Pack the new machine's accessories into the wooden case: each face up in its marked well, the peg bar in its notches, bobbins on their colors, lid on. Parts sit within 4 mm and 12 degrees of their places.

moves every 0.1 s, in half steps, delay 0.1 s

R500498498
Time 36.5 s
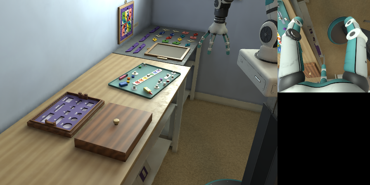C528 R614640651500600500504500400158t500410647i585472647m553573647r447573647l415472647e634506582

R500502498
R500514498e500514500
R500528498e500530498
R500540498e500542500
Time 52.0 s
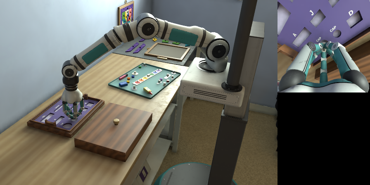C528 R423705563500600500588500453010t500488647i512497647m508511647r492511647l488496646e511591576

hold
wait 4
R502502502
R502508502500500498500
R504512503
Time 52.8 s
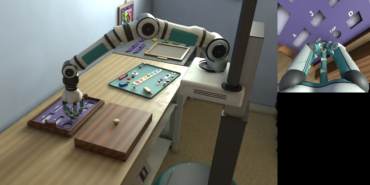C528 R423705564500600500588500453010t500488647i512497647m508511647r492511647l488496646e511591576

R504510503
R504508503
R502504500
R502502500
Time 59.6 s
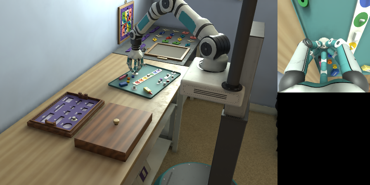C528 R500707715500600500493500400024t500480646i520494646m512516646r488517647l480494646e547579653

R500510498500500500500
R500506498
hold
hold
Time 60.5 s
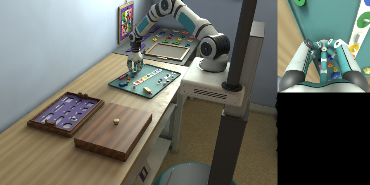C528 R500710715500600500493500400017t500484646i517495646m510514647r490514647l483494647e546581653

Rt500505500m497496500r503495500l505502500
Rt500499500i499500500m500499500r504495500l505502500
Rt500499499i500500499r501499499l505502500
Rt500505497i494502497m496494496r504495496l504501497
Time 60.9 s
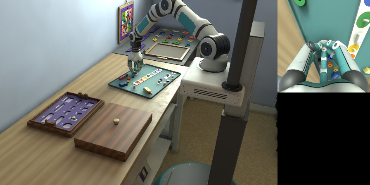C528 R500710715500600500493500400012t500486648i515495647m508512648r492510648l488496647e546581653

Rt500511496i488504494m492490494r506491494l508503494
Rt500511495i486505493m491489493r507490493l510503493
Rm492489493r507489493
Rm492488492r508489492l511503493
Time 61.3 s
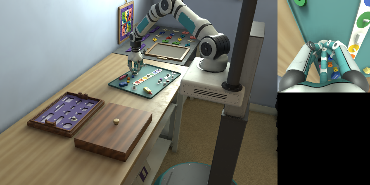C528 R500710715500600500493500400010t500487647i514495647m508511647r493510647l489497646e546581653

Ri487504492
Rt500510495
R502496498t500511494i486505492m492487492r509489492l512503493
R501486496m491487491r509488492
R497472490500498500500r509488491
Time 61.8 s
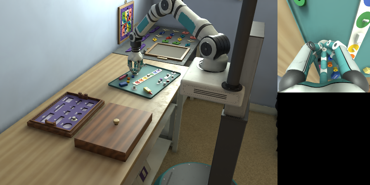C528 R500710715500600500493500400009t500487647i514495647m508511647r493509647l489497646e546581653

R487458474500494500500i485505491m491486491
R480450457500490500500t500512494l513503492
R469450431500486500500r510488491
R460454412500482500500i484506491m491486490
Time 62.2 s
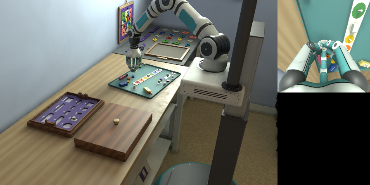C528 R496701708500600500498500400009t500487647i514495647m508511647r493509647l489496646e546574649

R449462398500478500500t500512493m491485490l513504492
R446468392500476500500i484506490r510487490
R447474388498476500500
R447478388498476500500
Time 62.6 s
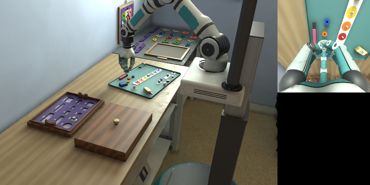C528 R485694686500600501515501401009t500487647i514495647m508511647r493509647l489497646e543564636

R447482388498476500500
R445486386500476502500
R447490386500474502500
R447490388498474500500
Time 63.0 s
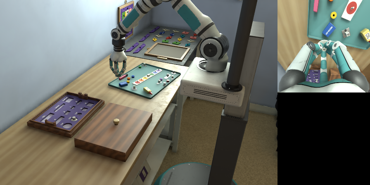C528 R473690660500600501533501406009t500488647i514495647m508511647r493509647l489497646e538559624

R447492388498476500500
R445494388498476502500
R445496388498476502500
R447498388498476500500
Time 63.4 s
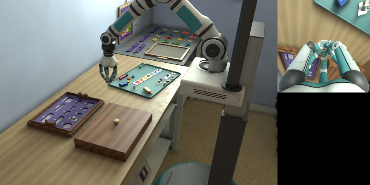C528 R460689635500600500551500414009t500488647i514495647m508511647r493509647l489497646e533558612

R447500388500476500500
R447502388500474502500
R447504388498474502500
R447504388498476500500
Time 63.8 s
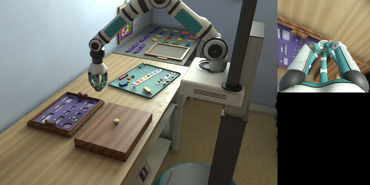C528 R448690610500600501566500425009t500487647i514495647m508511647r493509647l489497646e527562600

R447506388498476500500
R447508388500476502500
R446510390500476502500t501512493m491484490r511488491l513503492
R446512390498476502500
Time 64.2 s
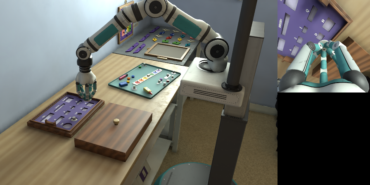C528 R435692585500600501579500439009t500488647i514496647m508511647r493509647l489497646e520569588

R448518390498476502500
R450522392498476502500
R454524405500478500500
R462526422500482500500
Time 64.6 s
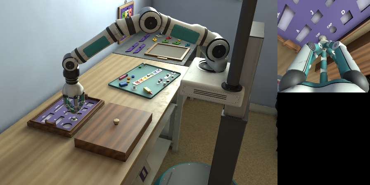C528 R423696561501600500589500454009t500488647i514496647m508511647r493509647l489497646e513584577

R475528444498488502500
R485526464498492502500
R493520481
R497514492500498502500
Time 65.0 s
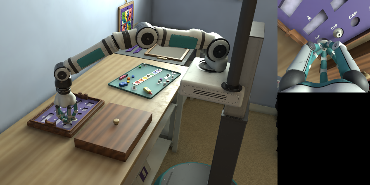C528 R418703550501600500593499462009t500488647i514496647m508511647r493509647l489497646e510600570

hold
hold
R504498503
hold
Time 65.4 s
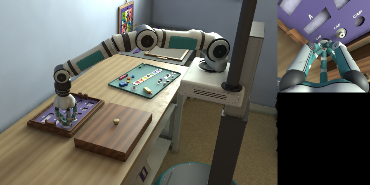C528 R417704549500600500593500463009t500488647i514496647m508511647r493509647l489497646e510602569

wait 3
R504496503
hold
Rt501512493i483506490m491483489l512503493
hold
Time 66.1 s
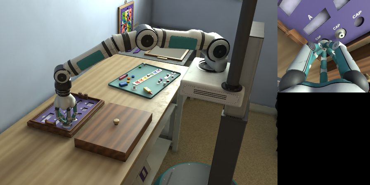C528 R417704549500600500593500463009t500488647i514496647m508511647r493509647l489497646e510602570

hold
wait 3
R504504501502500500500
R504508501
R504512501502500498500
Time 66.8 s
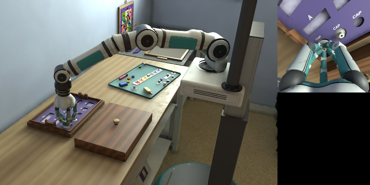C528 R417705549500600501593500463009t500488647i514495647m508511647r493509647l489497646e510602569

R504512503
R504510501
R504506501
hold
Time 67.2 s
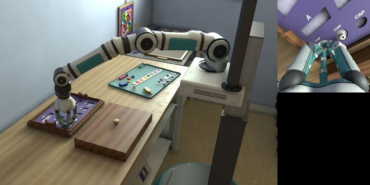C528 R417708549501600502593500463009t500488647i514495647m508511647r493509647l489497646e509605569

R504500503
hold
hold
Rt501509495i487504492m493487491r508491493l509502495
Rt500503499i495502498m498495498r503497498l503501499
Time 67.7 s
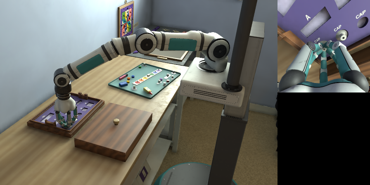C528 R418708549501600502593500463009t500488647i514495647m508511647r493509647l489497646e509606569

Rt500499500i501500500m500501500r500501500l499500500
hold
Rt500500499m500500499r500501499
Rt500499499i500500499m501500499r500501499l499500499
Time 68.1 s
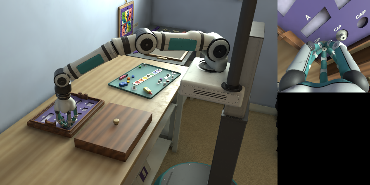C528 R418708549501600502593500463012t500486648i515495648m508513648r492511648l488496647e509606569

Rt500497499i502499499m502502499r498502499l497499499
Rt500494500i506498500m504505500r495506500l494498500
Ri505498500m503504500r496505500
Rt500498500i502499500m502502500r498503500
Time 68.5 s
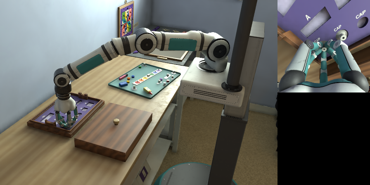C528 R418708549501600502593500463018t500483647i517494647m510514647r491513647l485495646e509606569

Ri499500500
Rm500499500
Ri499501500
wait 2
R504488501
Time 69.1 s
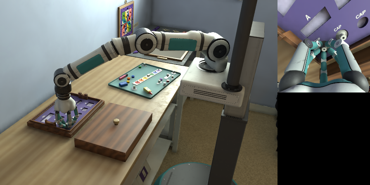C528 R418708549501600502593500463023t500480647i519494647m512516647r489516647l481494646e509606569

R504476503500502502500
R510464514500508502500
R523456527500518500500t500499500i501500500m500501500r499501500l499499500
R538456550500536500500
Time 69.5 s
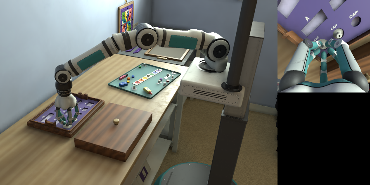C528 R419703551500600502591500458023t500480647i519494647m512516647r489516647l481494646e510600570

R553462570500552500500
R565472588500564500500
R572480597500572500500
R575486599498574500500
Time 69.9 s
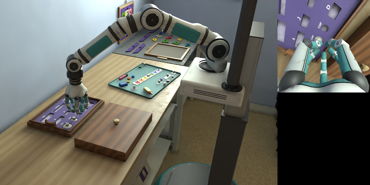C528 R431696567500600501566501425025t500479647i520494647m512517647r488517647l481493646e515581577

R577490599498574498500
R577492601500576498500
R575496601502576498500
R577498601500576500500
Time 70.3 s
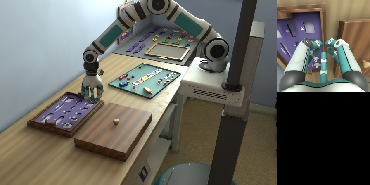C528 R447695589501600500514500401025t500479647i520494647m512517647r488517647l481493646e522566588

R577500601500576500500
R575502601500574498500
R575506599500574498500
R577506599502576500500
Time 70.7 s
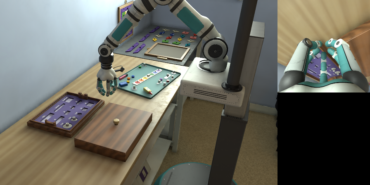C528 R463696611500600499458499409025t500479647i520494647m512517647r488517647l481493646e530558599

R575506601502576500500
R575510601500574500500
R575512601500574498500
R575514599502574498500
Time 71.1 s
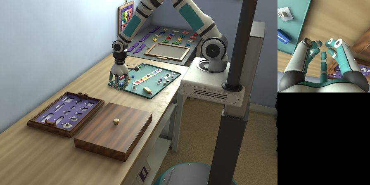C528 R480698633500600499415499448025t500479647i520494647m512517647r488517647l481493646e536554610

R572514595502572500500
R563516583502562500500
R553516570500552498500
R539516552500538498500
